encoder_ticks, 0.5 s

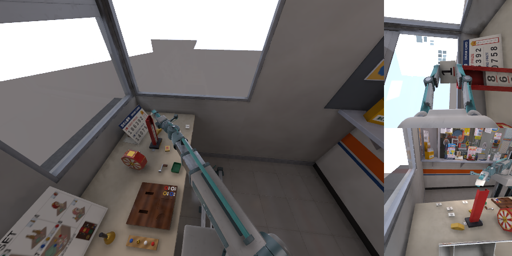R joints -34 88 77 69 -83 11 -14, 711 503 1072, 70 71 0, 8 -9 -99, 35. Torso joints 601. Camera 38 179 1597, 73 8 -68, 11 -99 0
1659,3053,77,69,1104,2179,1885,35,601

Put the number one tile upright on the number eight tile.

1651,3063,90,82,1049,2254,2020,22,601
